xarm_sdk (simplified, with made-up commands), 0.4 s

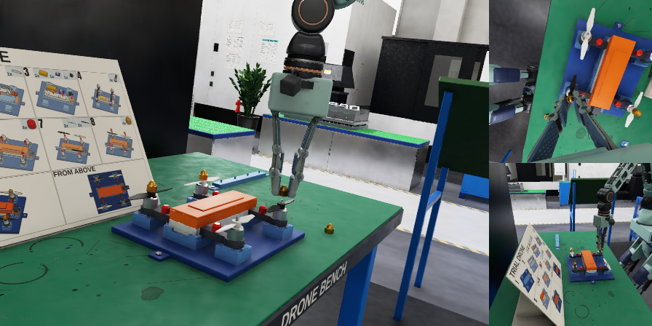R 424 211 104, 0 0 -100, 87 50 0, 15. Base. Camera 109 888 287, 50 -84 -21, -84 -53 13
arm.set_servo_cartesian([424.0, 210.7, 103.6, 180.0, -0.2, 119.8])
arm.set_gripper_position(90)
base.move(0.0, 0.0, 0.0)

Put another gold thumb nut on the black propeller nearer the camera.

arm.set_servo_cartesian([424.5, 209.5, 93.9, 179.5, -0.2, 119.8])
arm.set_gripper_position(67)
base.move(0.2, 0.0, 0.0)
